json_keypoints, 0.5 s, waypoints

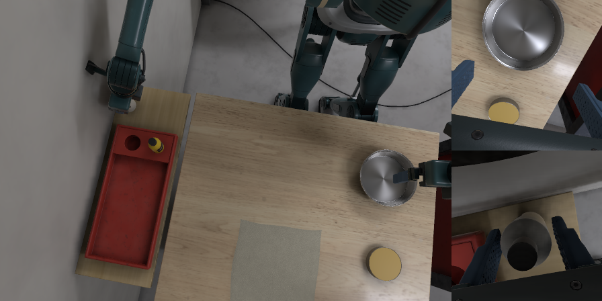R 293 -689 57, -3 -31 -95, -99 11 0, 55. L 479 42 187, 0 0 -100, 0 100 0, 110. Base. Camera 581 -384 922, -19 -2 -98, -7 100 -1
{"right": {"points": [296.8, -651.7, 170.6, 329.8, -693.3, 56.7, 255.6, -685.1, 56.7]}, "left": {"points": [479.1, 41.6, 307.1, 479.0, 106.6, 187.1, 479.3, -23.4, 187.1]}, "base": [0.0, 0.0, 0.000]}

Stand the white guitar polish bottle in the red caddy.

{"right": {"points": [296.2, -653.2, 165.1, 309.5, -692.8, 51.3, 275.1, -689.0, 51.2]}, "left": {"points": [479.0, 41.7, 307.1, 479.0, 106.7, 187.1, 479.2, -23.3, 187.1]}}
